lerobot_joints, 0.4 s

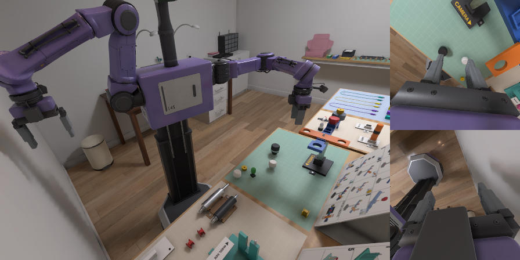R joints 170 -20 -71 128 40 -82 -55, 204 -487 397, 0 0 -100, 0 -100 0, 94. L joints 94 92 90 116 -51 -113 -65, 410 424 239, 2 0 -100, 80 -60 2, 48. Torso joints 787. Base. Camera 850 -295 682, -77 36 -53, 48 87 -10
{"right_j1.pos": 169.9, "right_j2.pos": -20.1, "right_j3.pos": -71.3, "right_j4.pos": 127.7, "right_j5.pos": 40.5, "right_j6.pos": -81.9, "right_j7.pos": -54.5, "right_grip.pos": 100, "left_j1.pos": 94.1, "left_j2.pos": 91.7, "left_j3.pos": 90.0, "left_j4.pos": 116.4, "left_j5.pos": -51.4, "left_j6.pos": -113.4, "left_j7.pos": -64.9, "left_grip.pos": 51, "t1.pos": 787.2, "forward.pos": 0.0, "left.pos": 0.0, "turn_left.pos": 0.0}

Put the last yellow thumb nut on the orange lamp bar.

{"right_j1.pos": 169.9, "right_j2.pos": -20.1, "right_j3.pos": -71.3, "right_j4.pos": 127.7, "right_j5.pos": 40.5, "right_j6.pos": -81.9, "right_j7.pos": -54.5, "right_grip.pos": 100, "left_j1.pos": 89.9, "left_j2.pos": 86.1, "left_j3.pos": 83.4, "left_j4.pos": 129.0, "left_j5.pos": -62.9, "left_j6.pos": -101.8, "left_j7.pos": -12.4, "left_grip.pos": 51, "t1.pos": 787.2, "forward.pos": 0.0, "left.pos": 0.0, "turn_left.pos": 0.0}
